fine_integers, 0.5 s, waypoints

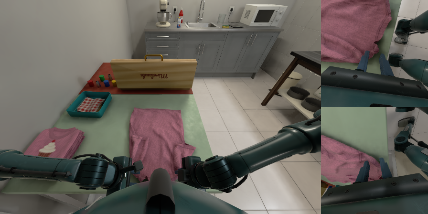R 270 -68 835, 21 36 -91, -97 1 -23, 29. L 270 93 833, 21 -35 -91, -97 0 -23, 29. Base. Head 0 43. Camera 112 0 1349, 73 0 -68, 0 -100 0
26989,-6831,83487,-19575,18876,1381,2920,27014,9270,83306,20699,-21505,6249,2922,0,0,0,-13,7517

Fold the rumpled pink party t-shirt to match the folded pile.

26035,-6914,84827,-20018,19849,3059,2920,26122,9386,84672,20406,-20559,4523,2922,-60,-8,-1,-13,7521
